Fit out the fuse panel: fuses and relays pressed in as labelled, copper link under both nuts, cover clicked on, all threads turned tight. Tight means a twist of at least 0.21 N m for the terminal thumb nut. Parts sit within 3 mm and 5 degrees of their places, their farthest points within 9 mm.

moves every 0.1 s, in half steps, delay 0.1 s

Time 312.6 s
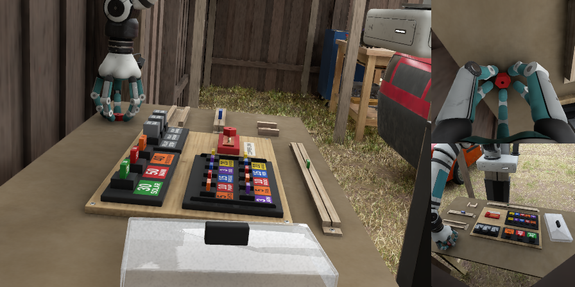C516 R444571553500600500524500403041t500472647i527491646m517523646r483523647l473491646e526449537

Rt500505500r504495500l504501500
R503498500500498500500t500505500i496501500m498497500r504495500l505501500
R503498500t500505500i496502500m498496500r503495499l505502500
Rt500505500i496502500m498496500r503495499
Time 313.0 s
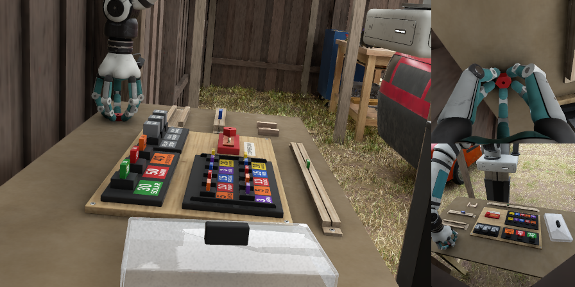C516 R444570553500600500524500403029t500478647i522493646m514519646r488517647l478493647e526449537

Ri496502500m497496500r502497500l505502500
Rt500500499i495501500m497496500r500499499l505502500
R503494500i500499500m500501500r500499499l505501500
R503486500t500507497i493502497m496495497r505493496l506502497
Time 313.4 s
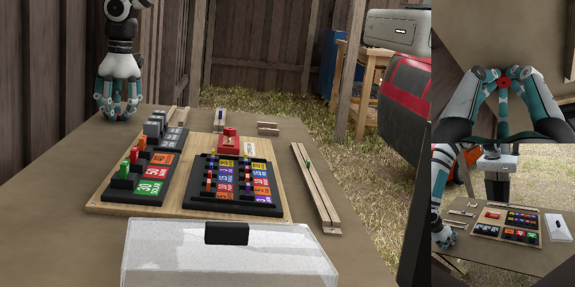C516 R444570553500600500524500403027t500478647i521493648m513517647r487517647l481494648e526449536

R503472500t500512495i487504493m492489493r510487493l513504492
R503454500t500516493i481506489m489484489r513483489l518506488
R503430500t500514493l517505489
R507416496500498500500i481505489r511484490l516505490
